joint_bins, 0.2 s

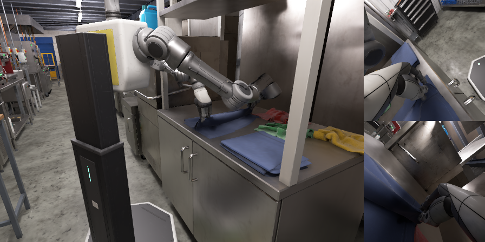R joints 29 45 -7 69 98 -60 -78, 731 -422 927, 42 23 -88, 42 80 42, 1, tips 17 40 135, 25 57 136, 7 58 138, -11 51 132. L joints 80 -5 -89 102 63 -61 4, 310 -297 953, 24 14 -96, 48 84 25, 0, tips 21 -61 129, 25 -76 135, 6 -45 132, -11 -59 132. Torso joints 822. Base. Camera -573 -806 1280, 77 55 -32, 58 -82 -2

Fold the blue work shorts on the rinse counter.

128 127 129 123 130 126 122 0 128 128 128 128 128 128 128 128 128 128 128 128 132 126 119 123 127 145 133 0 128 127 128 128 129 128 128 128 128 128 128 128 129 128 128 128
